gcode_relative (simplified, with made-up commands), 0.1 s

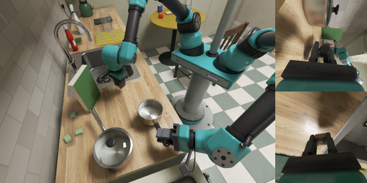R 684 -173 59, 0 0 -100, 16 -99 0, 30. L 750 194 89, 53 -81 -24, -2 -29 96, 17. Camera 920 319 587, -38 -54 -75, -75 65 -8

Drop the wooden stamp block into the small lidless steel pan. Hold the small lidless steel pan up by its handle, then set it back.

T1 G91 G1 X0.4 Y9.9 Z19.6 A0.0 B0.0 C0.0 S0.0
T2 G91 G1 X-0.1 Y0.2 Z13.6 A0.0 B0.0 C0.0 S0.1
